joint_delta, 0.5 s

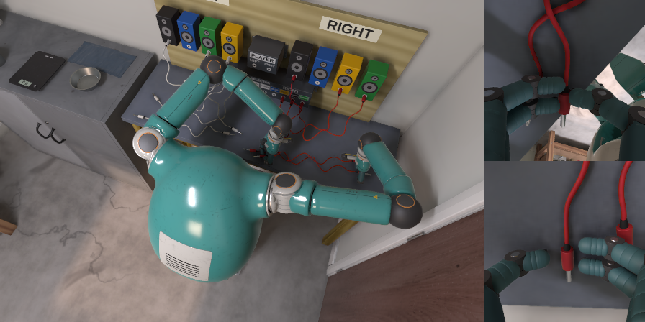R joints 95 116 -87 121 88 -72 21, 370 -496 866, 2 -19 -98, 99 14 0, 27, tips 0 -23 129, 12 21 130, -12 21 130. L joints 137 15 -95 99 117 -73 131, 296 -107 879, -9 17 -98, -88 -47 0, 4, tips 0 12 129, 12 -7 131, -12 -11 131. Torso joints 406. Base. Camera -293 -224 1978, 43 16 -89, 36 -93 1

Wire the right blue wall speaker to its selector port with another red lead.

R493494495497495510500492t500505500i500495500m500496500 L500500500500500500500496t500490494i500508496m500509495 B500500500
